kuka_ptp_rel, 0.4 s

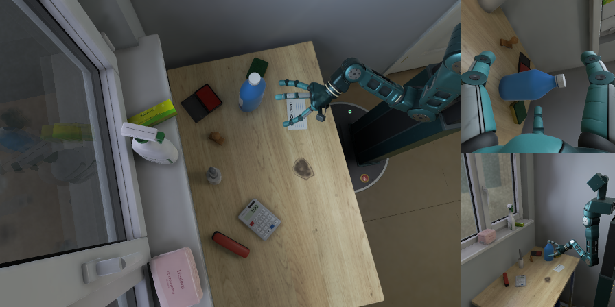R joints 32 -18 124 48 -81 8, 453 -66 221, 95 -9 -29, 10 -80 59, 148, tips 0 -85 152, 73 42 153, -73 42 153. Torso joints 813. Camera 698 298 1392, -3 -18 -98, -99 15 1

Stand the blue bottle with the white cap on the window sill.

PTP_REL {A1 15.66, A2 3.19, A3 -11.61, A4 15.01, A5 -7.40, A6 -3.30}
